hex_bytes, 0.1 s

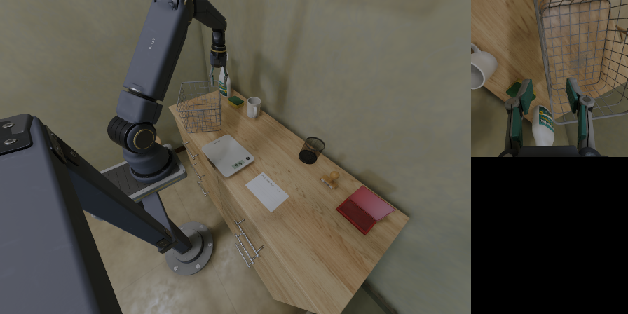R -84 370 787, -8 100 -1, -100 -8 -4, 50. Camera 582, 0 77 64, 100 0 0

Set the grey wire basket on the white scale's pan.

7B97E78417F28167C47AF
